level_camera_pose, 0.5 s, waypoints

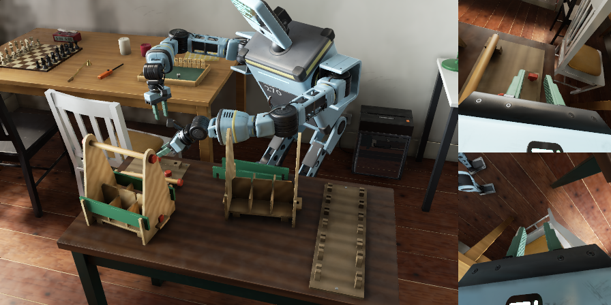R -327 936 1703, 6 100 -6, -72 0 -70, 36. L -284 937 1413, -76 62 21, 27 0 96, 40. Base. Camera 1010, -1 56 83, 100 2 0
R418734676506600494428500430036 L429734603424562521527500596040 B500500500

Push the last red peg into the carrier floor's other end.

R418734676506600494429500430036 L427742604424562521527500596040
